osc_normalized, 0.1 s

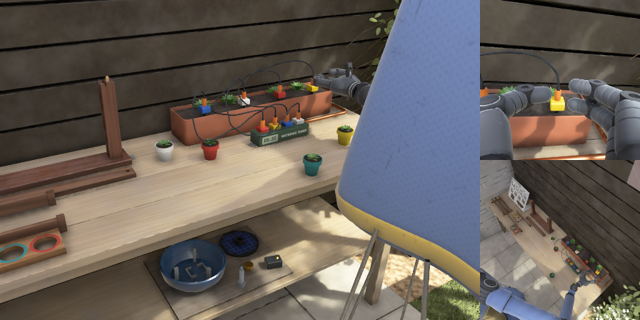R 772 -803 184, 92 -39 -2, -39 -92 1, 23, tips 0 -23 159, 15 22 160, -15 22 160. Base. Camera -83 630 687, 59 -66 -47, -74 -67 2

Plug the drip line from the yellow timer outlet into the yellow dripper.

[-0.078, 0.032, 0.113, 0.028, 0.043, 0.005, 0.70, 0.000, 0.000, 0.000, 0.000, 0.000, 0.000, 0.000, 0.000, 0.000, 0.000, 0.000, 0.000]
